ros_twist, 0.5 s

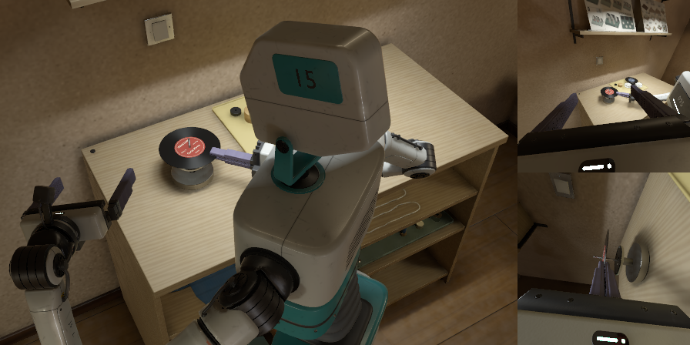R 441 -311 932, 99 14 1, 1 0 -100, 1. L 389 197 1316, 35 -89 -30, -89 -42 18, 128. Base. Camera -222 757 2114, 31 -63 -71, -90 -44 -1

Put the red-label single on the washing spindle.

right_twist: {linear: {x: -0.001, y: 0.001, z: -0.072}, angular: {x: 0.00, y: 0.00, z: 0.00}}
right_gripper: {position: 0.000}
left_twist: {linear: {x: 0.000, y: 0.000, z: 0.000}, angular: {x: 0.00, y: 0.00, z: 0.00}}
left_gripper: {position: 0.128}
cmd_vel: {linear: {x: 0.000, y: 0.000}, angular: {z: 0.000}}
